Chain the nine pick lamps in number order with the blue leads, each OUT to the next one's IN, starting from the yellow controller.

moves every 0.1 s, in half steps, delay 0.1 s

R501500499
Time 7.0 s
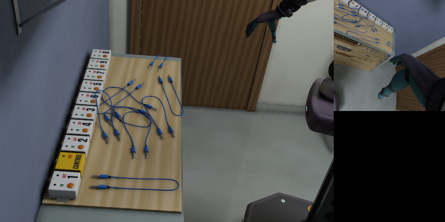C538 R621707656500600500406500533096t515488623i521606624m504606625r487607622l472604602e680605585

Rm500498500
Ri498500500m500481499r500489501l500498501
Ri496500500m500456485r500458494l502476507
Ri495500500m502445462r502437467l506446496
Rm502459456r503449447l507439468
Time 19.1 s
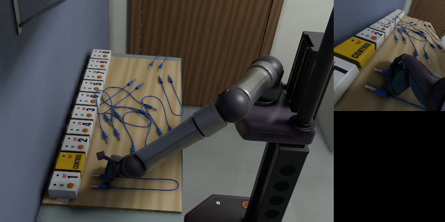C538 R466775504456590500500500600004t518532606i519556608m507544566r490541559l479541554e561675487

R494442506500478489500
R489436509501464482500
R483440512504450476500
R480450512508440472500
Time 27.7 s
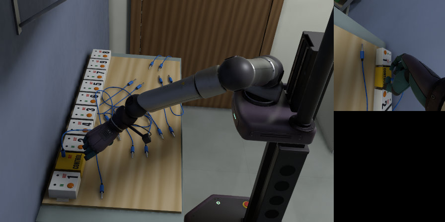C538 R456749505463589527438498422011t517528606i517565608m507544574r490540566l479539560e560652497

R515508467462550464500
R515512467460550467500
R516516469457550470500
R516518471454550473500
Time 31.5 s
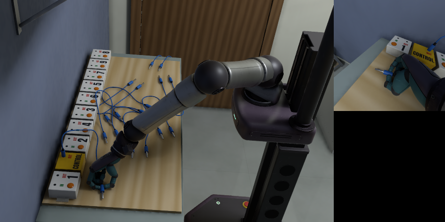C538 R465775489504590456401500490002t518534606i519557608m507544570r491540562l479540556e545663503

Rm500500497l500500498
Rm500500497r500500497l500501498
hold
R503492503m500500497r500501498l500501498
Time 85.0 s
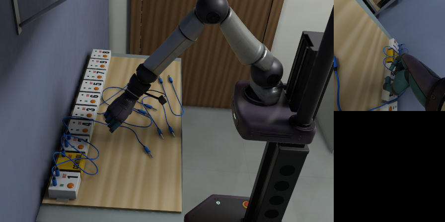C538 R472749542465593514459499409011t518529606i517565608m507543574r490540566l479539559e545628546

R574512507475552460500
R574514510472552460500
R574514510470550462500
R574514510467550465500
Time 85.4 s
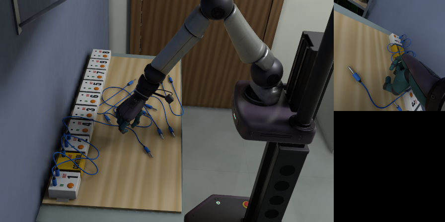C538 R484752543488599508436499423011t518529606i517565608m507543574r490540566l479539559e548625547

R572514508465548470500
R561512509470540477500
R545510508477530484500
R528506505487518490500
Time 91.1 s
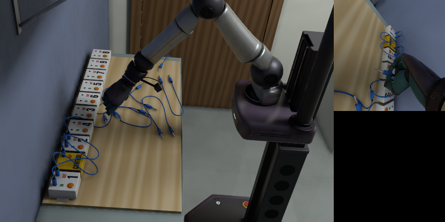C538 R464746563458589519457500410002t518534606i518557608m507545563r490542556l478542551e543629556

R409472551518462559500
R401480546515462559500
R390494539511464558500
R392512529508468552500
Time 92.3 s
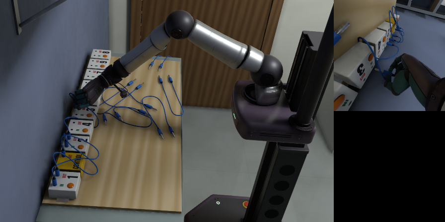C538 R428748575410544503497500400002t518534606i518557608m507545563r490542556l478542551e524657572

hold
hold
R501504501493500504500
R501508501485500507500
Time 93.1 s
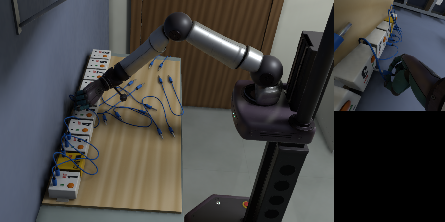C538 R428750575409541500497494400002t518534606i520557608m507545563r490543556l478542551e523660575

R503508500
R503504500
hold
hold
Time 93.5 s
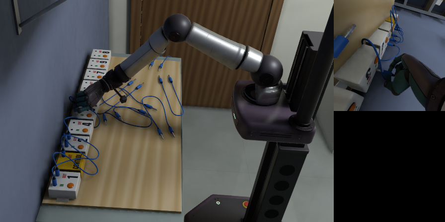C538 R428752575409541500497493400002t518534606i520557608m507545563r490543556l478542551e523662575

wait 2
R503500500t501510495i501489494m500500501l500499501
R503502500t502518490i503482489m500500502r500500501l501499501
R503510500t503526482i505476481m500500501
R501518499t504527481i506475480
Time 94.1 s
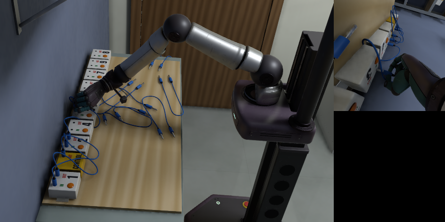C538 R428752575409541500497493400002t518534606i519556608m507545564r490543556l478541551e523662575

R501522499m500500499r500500499
R501528499l500501499
R501532499
R501534499
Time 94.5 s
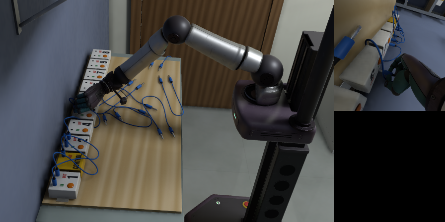C538 R428754575409541500497493400001t517535606i518557609m507545564r490543557l478541552e522664576

R501536499
R501540499
R501536501
R500530500
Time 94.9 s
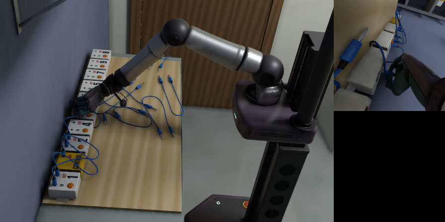C538 R428757575408540500497493400000t515535606i518557608m507544563r490543556l478542551e521667576

hold
hold
R500508500t506526482r500501500
R500502500t505519489i504481487m500500502r500500502l500499501
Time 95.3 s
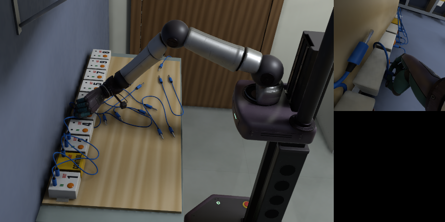C538 R428759575409541500497493400000t515535606i518557608m507544563r490543556l478542551e521668576

R500500500t503506497i501496495m500500506r500499503l501498505
Rt503495501i499507499m499501508r500498508l501497506
Rt502493501i499509499m499500506r500499505l501498507
R504500498t503492502i499508501m500501503
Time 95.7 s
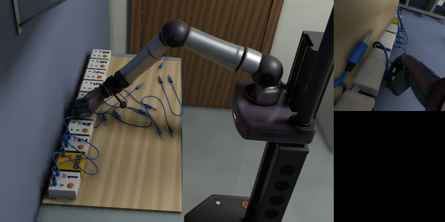C538 R428759575409541500497493400004t516533606i518560607m506545570r490541562l479539556e521667576

R514492500t501494501m500500502r500500502l500500502
R530484501t501497500r500500502l500500501
R557472502498506493500
R582460504500512483500t500503499i500498499m500499502r500499502
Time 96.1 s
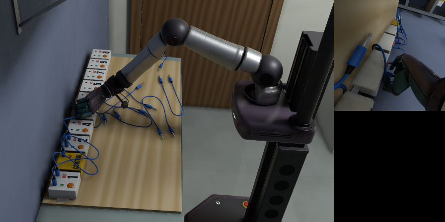C538 R430758575409541500497493400015t518526607i517567608m506545572r490541564l478539559e522666576

R598450505498522470500t500507498i501494498m500499499r500499499l500501498
R602446506496530458500t499501500i500499500m500499501r500499501l501500500
R592454511493538449500t500503499i501497499m500499500r500500499l501500500
R577464515490540446500t500498501i500502501m500500502r500500501l500500501
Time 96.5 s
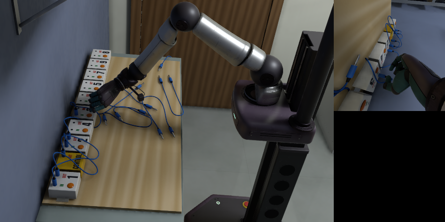C538 R446751576418557511483493402009t518530606i518564607m506543573r490540565l479539559e528649572

R560478521486542445500r500500501
R547488526483542445500i499502501
R536496532479544447500
R530502535478544448500
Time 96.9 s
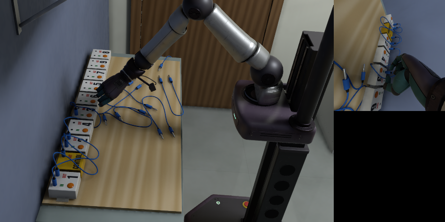C538 R457749580444580521458495409010t518529606i518565608m506544574r490540566l478539559e537636567

R525506535472544451500
R522512538471544453500
R521514539466544454500
R519516541464544457500
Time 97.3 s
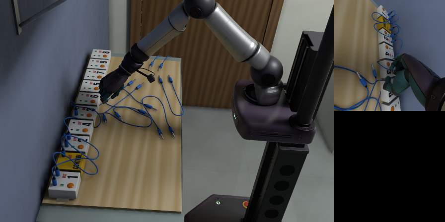C538 R462751586474595518436497423011t518529606i517565608m506544574r490540566l478539559e538634567

R518516542461544460500
R519518541461544463500
R516514535465536470500
R513510527473528479500
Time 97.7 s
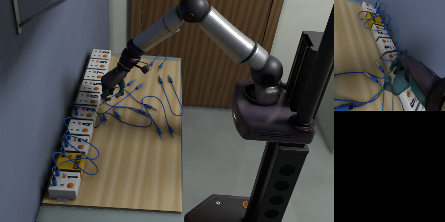C538 R465754592499600500419499442011t518529606i517565608m506544574r490540566l478539559e534640569

R510506515483516489500
R507502507491508495500
hold
hold
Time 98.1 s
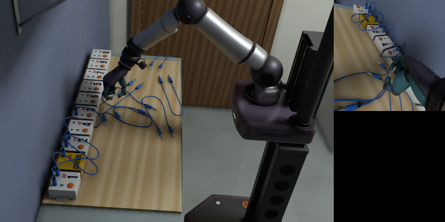C538 R467755594506599490413500450011t518529606i517565608m506544574r490540566l478539559e532643573

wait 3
R501500499
hold
hold
R503512497490502496500
R506526494480504489500
R510552490466506481500
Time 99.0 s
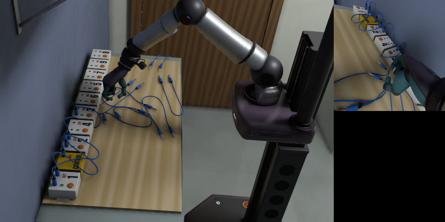C538 R467756593507599487413500450011t518529606i517565608m506544574r490540566l478539559e532644573

R510572487457506478500
R511584488461506480500
R508582491470504485500
R506562494
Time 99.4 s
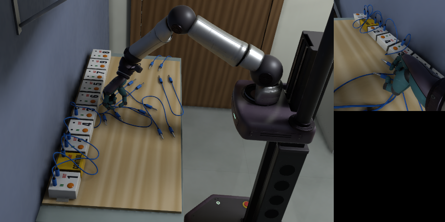C538 R469768591518592466412500453011t518529606i517565608m506544574r490540566l478539559e526656580

R504540498
R501520499
hold
hold
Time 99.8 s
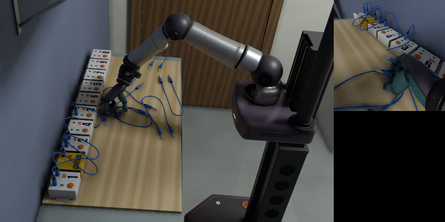C538 R469774590520590461411500454011t518529606i517565608m506544574r490540566l478539559e524664584

R503500500
hold
hold
Rt500505500i501495500
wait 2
Ri500495500
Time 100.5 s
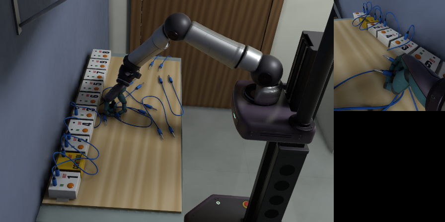C538 R469775590520590461411499454008t518531607i518564608m506544574r490540566l478539559e524665584

Rt499496500i500495500
Rt500497499i500499499
Rt500501499i501496498m500500499r500500499l501500499
Rt501506498i501494497m500500497r500500497l501500497
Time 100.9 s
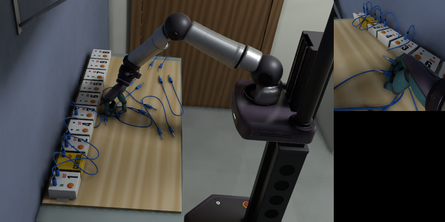C538 R469775590520590461411500454006t517531606i518561608m506544574r490540566l478539559e524665584

Rt500503500i500496500m500500501r500500501l500500501
Rt500500501i500500501m500500501r500500501l500500501
Rt500502499i500498499m500500501r500500501l500500501
Rt500506497i501495497m500500497r500500497l500500497
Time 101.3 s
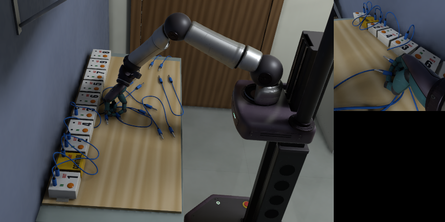C538 R469775590520590461411500454003t518533606i518558608m506543574r490540566l479539559e524665584

Rt500508497i501493497l501500497
Rm500500497r500500497
Rt501507497m500500497r500500497l501501498
Rm500500497l501500498
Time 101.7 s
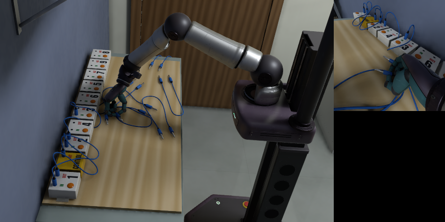C538 R469775590520590461411500454002t517534606i518558608m506543571r490540563l479539556e524665584

Ri501493497m500500497r500500497l500500498
Rm500500497r500500497l500500498
hold
Rm500500497r500501498l500501498
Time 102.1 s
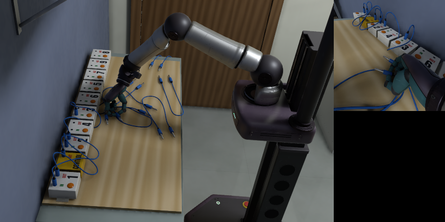C538 R469775590520590461411500454001t518534606i518558608m506544567r490540560l479540554e524665584

hold
hold
R503494500m500501498r499501499l500501499
R503484500
R503464497503496503500
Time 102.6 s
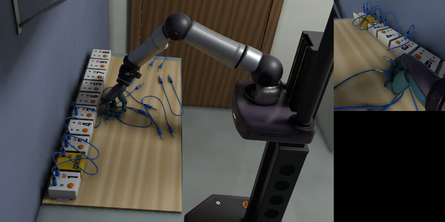C538 R469774590520590461411500454002t518534606i518557608m506544563r490541557l478541552e524665584

R503440494509490505500t500507497r500501499
R504426490517480511500
R508428486527470518500
R508438483533462523500
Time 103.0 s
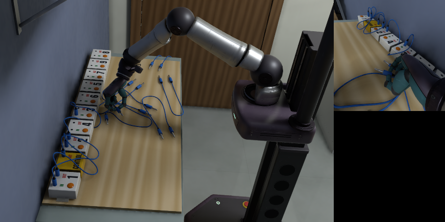C538 R470765589519593468415499448002t518534606i518557608m506545563r490542556l478541551e526658581

R510452481536456526500
R512460481535456530500
R514468483535454533500
R514470483532454536500
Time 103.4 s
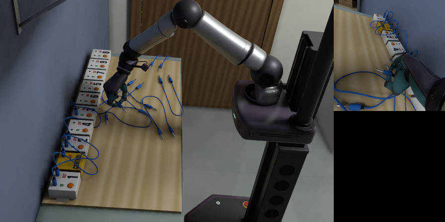C538 R470758588510599488428499431002t518534606i518557608m506545563r490542556l478541551e530647573

R514472483529454536500
R514474486526456539500
R514476486522456541500
R515476487521456542500
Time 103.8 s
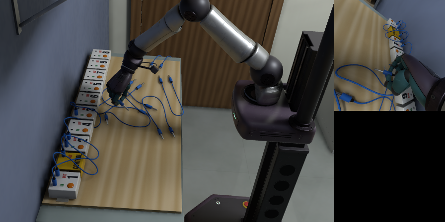C538 R472753585486599507451500413002t518534606i518557608m506545563r490542556l478541551e535638569

R515476487518456542500
R515480490515460539500
R513484493511468532500
R507488496506478523500
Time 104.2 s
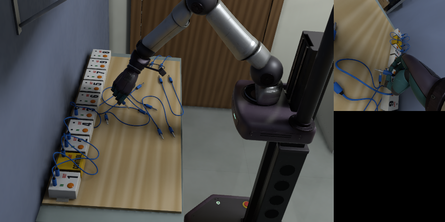C538 R473750583464593511471500404002t518534606i518557608m506545563r490542556l478541551e540633571

R504494498
hold
R503498500499498501500
hold
